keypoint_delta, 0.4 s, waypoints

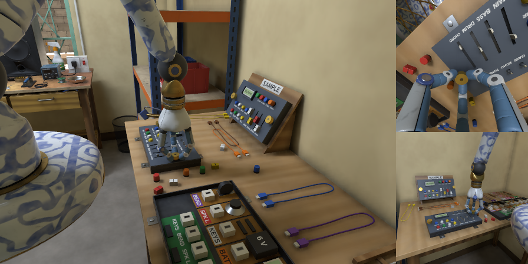R -59 381 641, 0 100 1, 72 -1 69, 18, tips 0 -18 146, 13 9 146, -13 10 146. Base. Camera 426, 1 43 90, 100 -1 0

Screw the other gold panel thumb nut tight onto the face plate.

R502499500503500528494501469t500514493i482488489m517485488 B500500500
